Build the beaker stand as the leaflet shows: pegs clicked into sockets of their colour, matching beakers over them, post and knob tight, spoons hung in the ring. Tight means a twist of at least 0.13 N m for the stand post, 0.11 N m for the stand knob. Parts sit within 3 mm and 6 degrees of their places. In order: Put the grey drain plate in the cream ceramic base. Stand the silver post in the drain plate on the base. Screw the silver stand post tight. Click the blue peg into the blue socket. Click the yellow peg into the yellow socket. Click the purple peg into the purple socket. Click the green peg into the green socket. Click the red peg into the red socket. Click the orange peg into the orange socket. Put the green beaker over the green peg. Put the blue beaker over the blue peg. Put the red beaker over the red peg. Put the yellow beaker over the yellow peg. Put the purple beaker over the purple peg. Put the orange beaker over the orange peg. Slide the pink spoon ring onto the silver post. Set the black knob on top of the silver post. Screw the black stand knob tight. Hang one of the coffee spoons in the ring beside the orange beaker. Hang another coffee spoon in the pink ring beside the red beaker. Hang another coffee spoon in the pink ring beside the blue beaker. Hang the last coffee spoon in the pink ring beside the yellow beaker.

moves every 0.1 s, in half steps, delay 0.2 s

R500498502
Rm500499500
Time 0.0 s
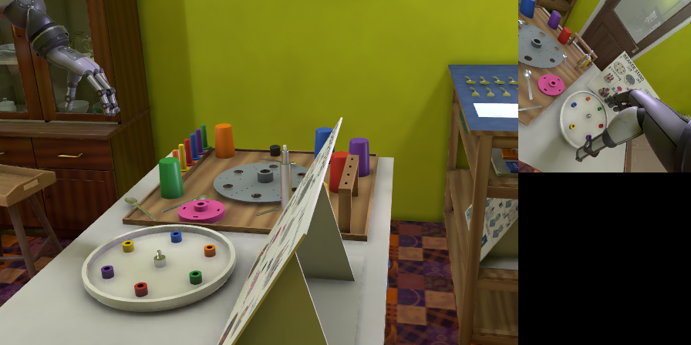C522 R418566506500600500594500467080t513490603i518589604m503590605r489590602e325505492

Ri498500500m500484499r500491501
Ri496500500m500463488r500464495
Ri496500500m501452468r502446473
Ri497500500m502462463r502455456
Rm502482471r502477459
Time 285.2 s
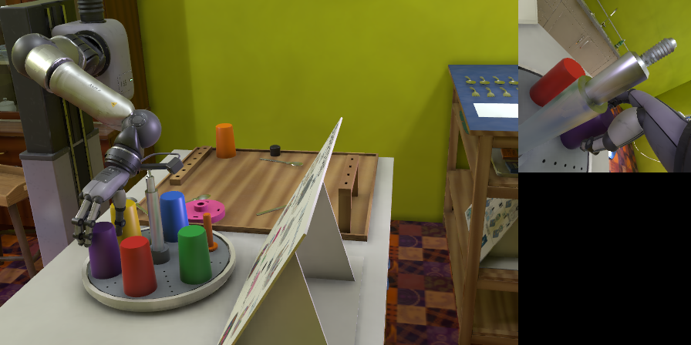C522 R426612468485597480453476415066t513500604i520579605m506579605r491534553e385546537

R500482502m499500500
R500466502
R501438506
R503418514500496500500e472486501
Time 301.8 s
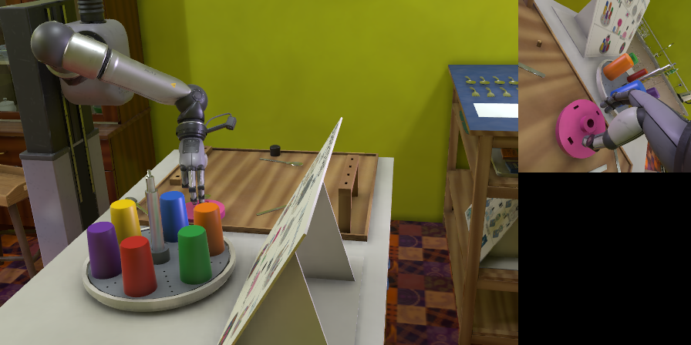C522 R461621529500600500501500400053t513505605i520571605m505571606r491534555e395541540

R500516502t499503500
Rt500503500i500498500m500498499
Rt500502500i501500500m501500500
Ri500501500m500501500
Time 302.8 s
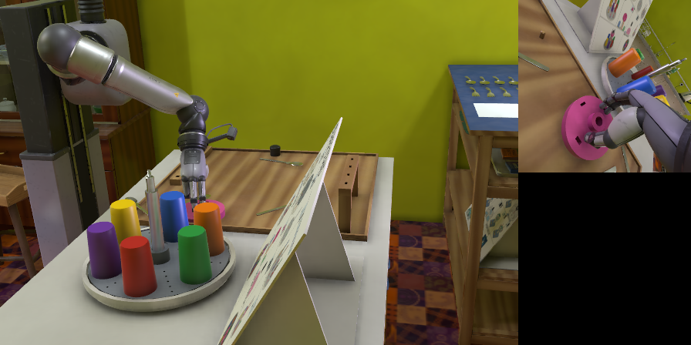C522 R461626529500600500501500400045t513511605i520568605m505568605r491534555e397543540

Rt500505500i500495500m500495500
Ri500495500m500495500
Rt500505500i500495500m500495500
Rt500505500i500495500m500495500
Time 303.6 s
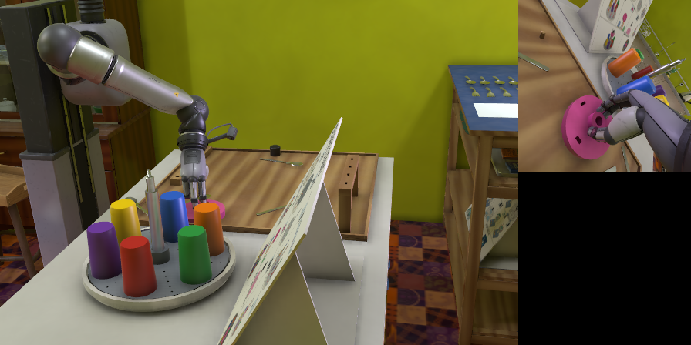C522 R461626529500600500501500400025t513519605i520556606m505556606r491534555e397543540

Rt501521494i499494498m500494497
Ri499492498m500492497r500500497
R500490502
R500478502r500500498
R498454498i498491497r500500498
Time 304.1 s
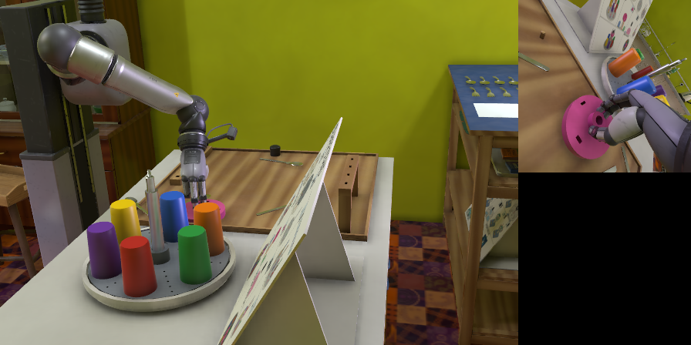C522 R461626529500600500501500400022t513521604i520556605m505555605r491534553e397543540

R497426494t502517495r500500498e461490494
R494402485
R491390469r500501498
R487386451
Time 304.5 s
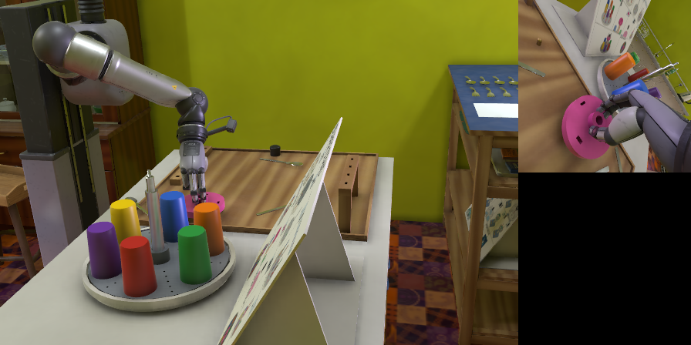C522 R461620528500600500501500400021t513521604i520556605m505556605r491534551e394541540

R483390437500498500500
R480392430r500501498e451508493
R480394426e459512494
R480396424e471520493
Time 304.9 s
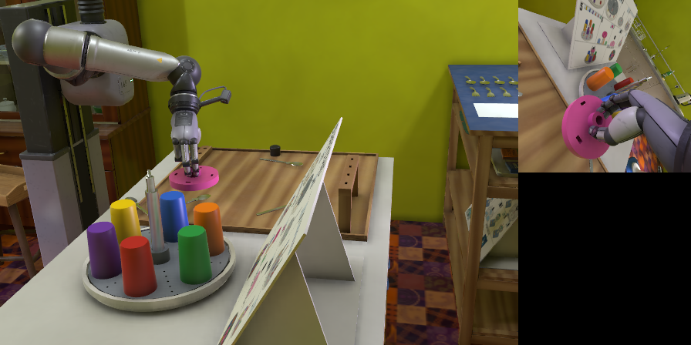C522 R459602521500600500501500400022t513521604i520556605m505556605r491535549e385540539

R479398420500498500500e481520494
R479410414e491516495
R476424404
R473442394
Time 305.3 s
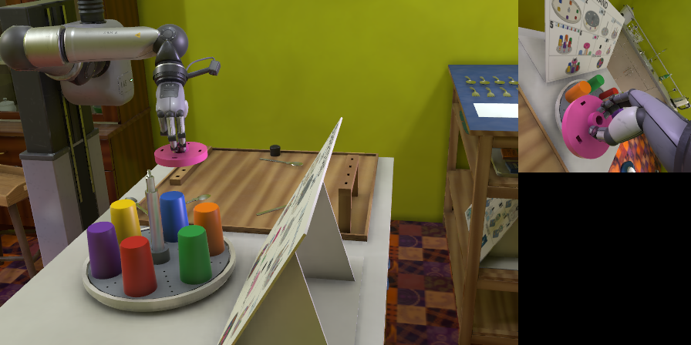C522 R456584508500600500502500400022t513521604i520556605m505556605r491536547e379543537

R472458386498498500500
R474478390
R478500404
R482518429
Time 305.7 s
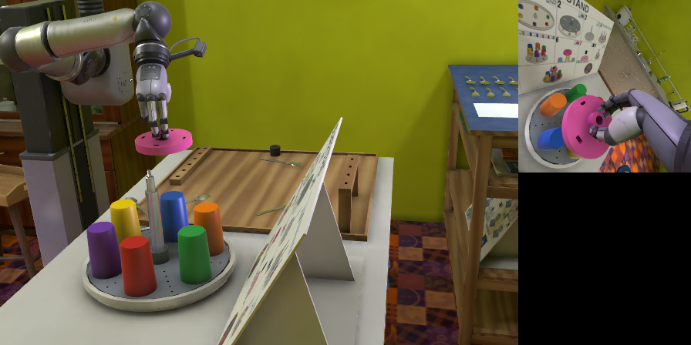C522 R451574491500600501503501400022t513521604i520556605m505556605r491536547e379542537

R489526457
R494524479
R497516492
hold
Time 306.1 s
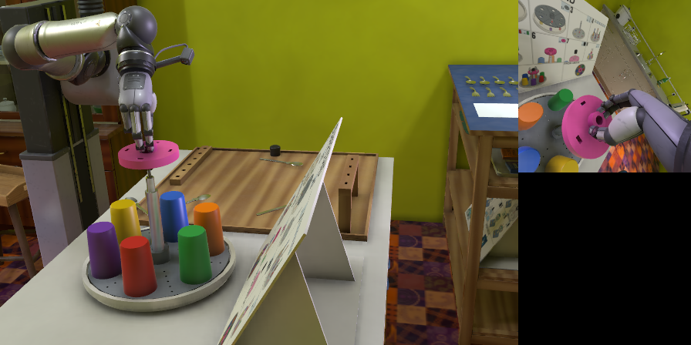C522 R448575477500600500504500400022t513521604i520556605m505556605r491536547e381542538

hold
R500498504
hold
hold
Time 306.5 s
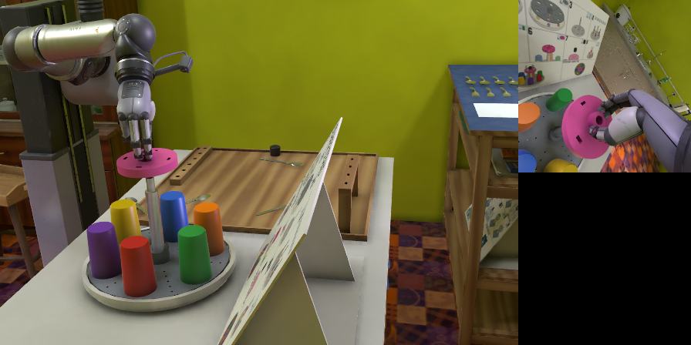C522 R448578475500600500504500400022t513521604i520556605m505556605r491536547e381543537

hold
R500498502498498500500
R502500502496498502500
R502504500496498502500
R502506500
R500510502t503517496r500501499
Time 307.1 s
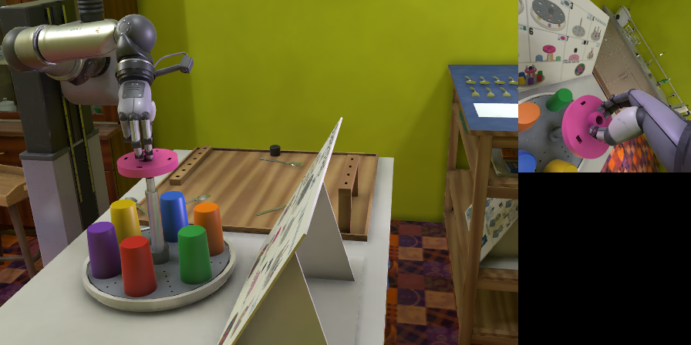C522 R448578475500600499504499400022t513521604i520556605m505556605r491536547e381543537

R500510502
R500512502
R500512502
R500512502
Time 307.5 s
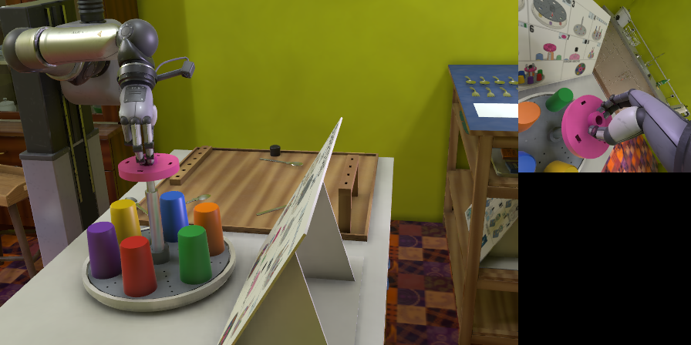C522 R448580475499600498505498400022t514521605i520556605m505555605r491537547e381543537

R498512502
R498512502
R498512504
R500512504
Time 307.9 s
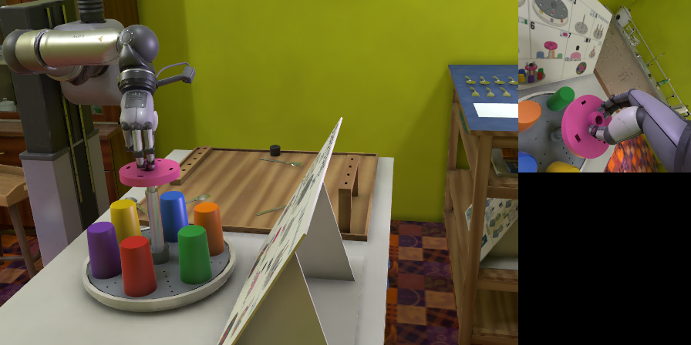C522 R448582475499600498505498400022t514521605i520556605m505555605r491537546e381544537

R500514502
R500514502
R500512502
R500512502t500517495m499492497
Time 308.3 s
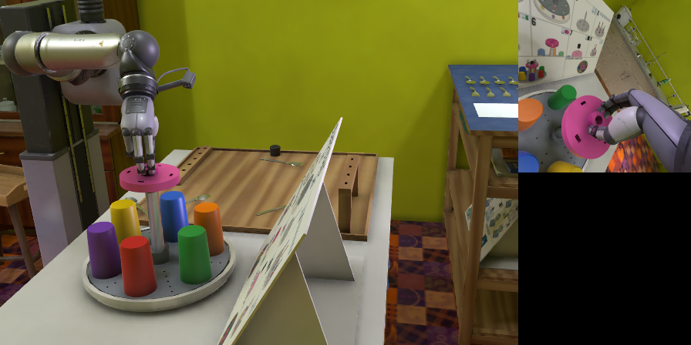C522 R448584475499600498505498400022t514521605i520556605m505555605r491537546e381545537

R500512502
R500512502
R500512502
R500510502
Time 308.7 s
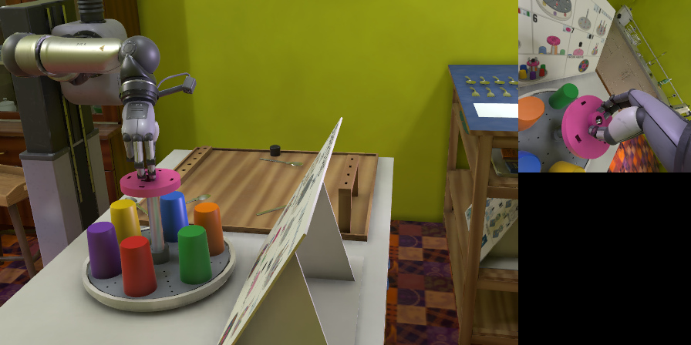C522 R448587475499600498505498400021t513521605i520556605m504555605r491537546e380545537

hold
hold
hold
hold
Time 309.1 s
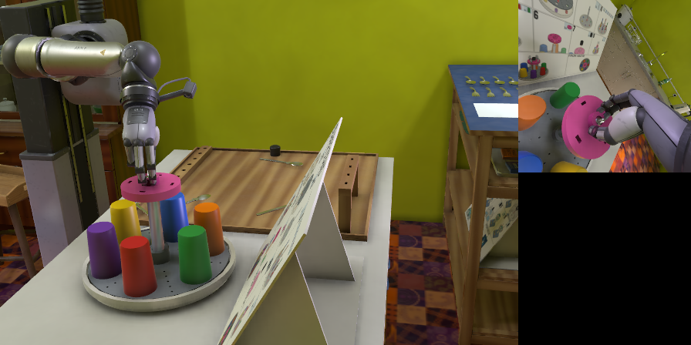C522 R448589475499600498505498400021t513521605i520556605m504555605r491537546e380546537

Rt501509498i500496499m500496498
Rt500499500i500499500m500499500
Rt500498500i500502500m500502500
Rt500498500i500503500m500503500
R500498502t500497500i500504500m500504500
Rt500493500i500508500m500508500r500499502
Rt500491500i500509500m500510500r500498505
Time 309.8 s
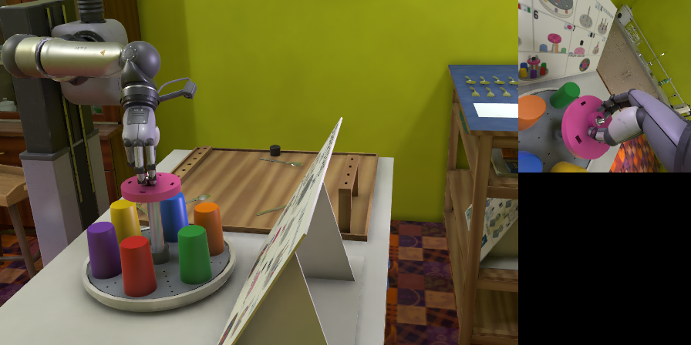C522 R448589475499600498505498400026t513518605i520558605m504557605r491537546e380546537

Rt500494500m501508500r500498506
Rm501505500r500498506
Rr500499504
Ri500501500r500500503
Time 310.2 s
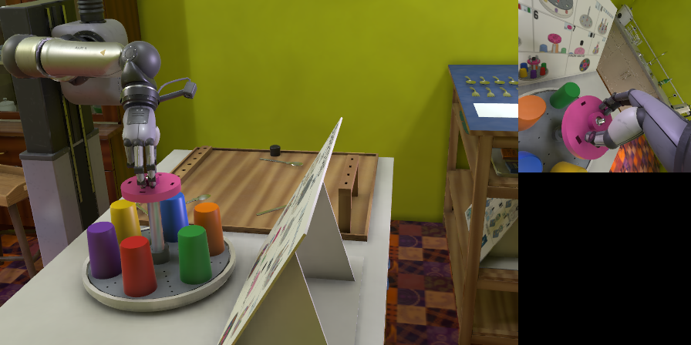C522 R448589475499600498505498400043t513511605i520567605m505567605r491534551e380546537

hold
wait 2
R498490502
R498476502
R501454506
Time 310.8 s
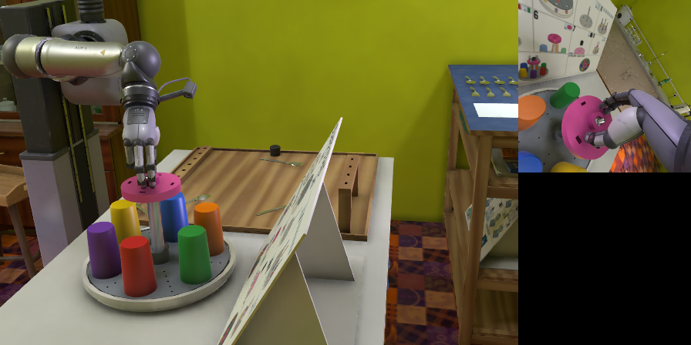C522 R448589475499600498505498400045t513510605i520568605m505568605r491534555e380546537

R503430512498498500500
R509428527500494500500
R517446550500488500500e492496501
R526476578500482500500
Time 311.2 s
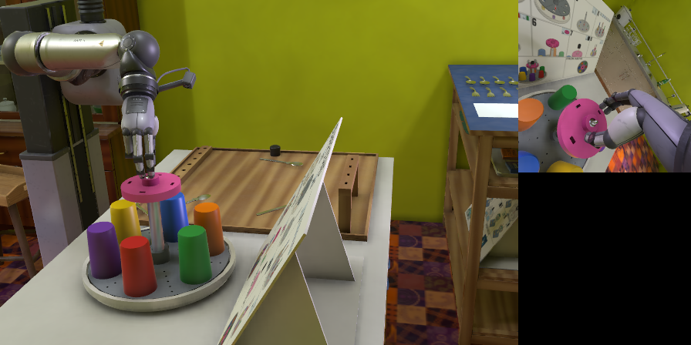C522 R448582476499600498505498400045t513510605i520568605m505568605r491534555e380544537

R535506601500476500500
R541524616500474500500e481532494
R544534624500472500500
R542536624502472500500
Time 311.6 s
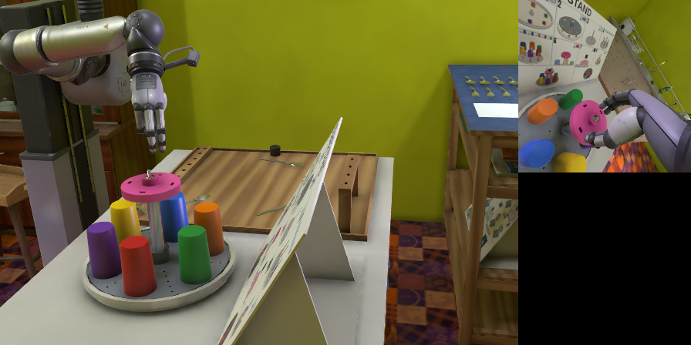C522 R452577486499600498514498401045t513510605i520568605m505568605r491534555e378544537

R542536624502470500500
R542538624502470500500
R544538624502470500500
R544538624502472500500
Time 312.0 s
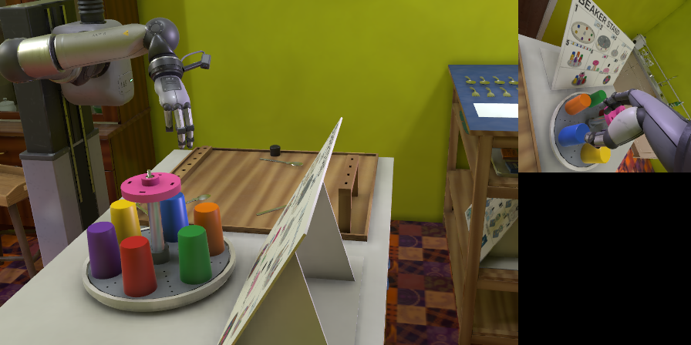C522 R460583507500600498530498405045t513510605i520568605m505568605r491534555e377548536

R544538624502472500500
R544538626502472500500
R544538626502470500500
R544538624502470500500
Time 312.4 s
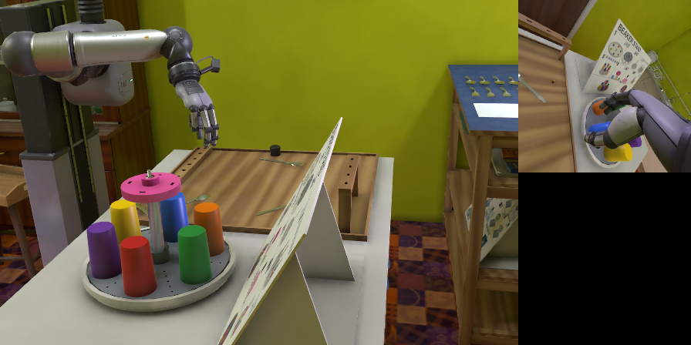C522 R467589527500600498545498411045t513510605i520568605m505568605r491534555e381544537

R544538624502470500500
R544538624502472500500
R544538626500472500500e580472532
R544538626500470500500
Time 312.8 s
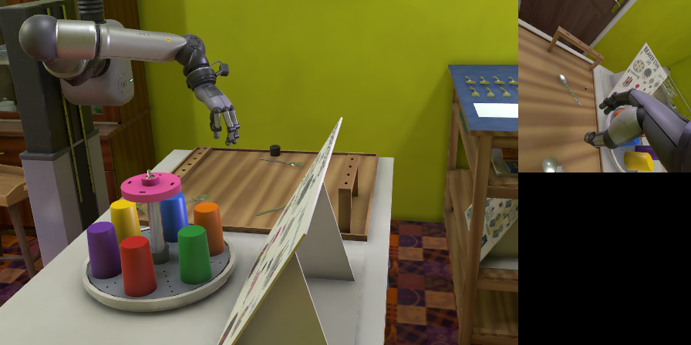C522 R475596548500600498560499420045t513510605i520568605m505568605r491534555e391537540

R544538624502470500500
R542538624502470500500
R542538624502470500500
R542538626502470500500e587502557
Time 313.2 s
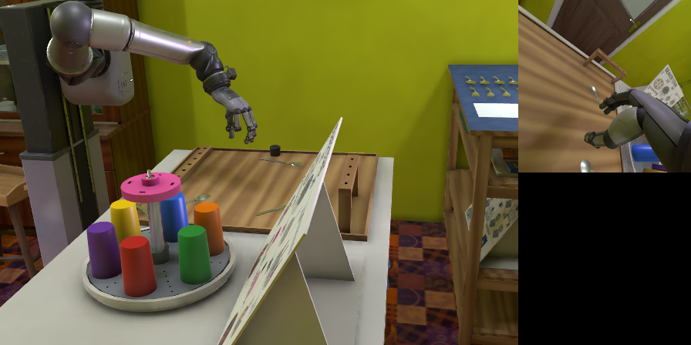C522 R483602568500600498573499431045t513510605i520568605m505568605r491534555e405532546

R544538626502472500500e587510561
R544538624500472500500e583516565
R544538624500470500500
R541536622500470500500
